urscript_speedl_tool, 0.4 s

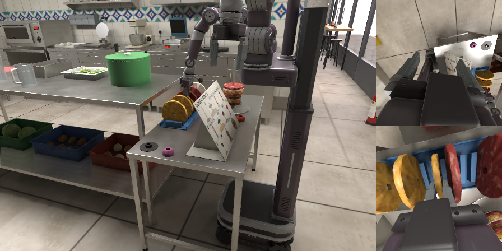R -28 493 1529, -15 99 5, 33 0 94, 20. L 121 160 832, -6 99 -8, -75 1 67, 94. Base. Camera 1328, -1 41 91, 100 3 0

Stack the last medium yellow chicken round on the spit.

speedl(in_tool([-0.001, -0.001, 0.015, -0.01, 0.00, -0.02]), a=5) # right
rq_move(255) # right
speedl(in_tool([-0.001, -0.001, 0.000, 0.00, 0.00, 0.00]), a=5) # left
rq_move(0) # left
set_base([0.000, 0.000, 0.000])
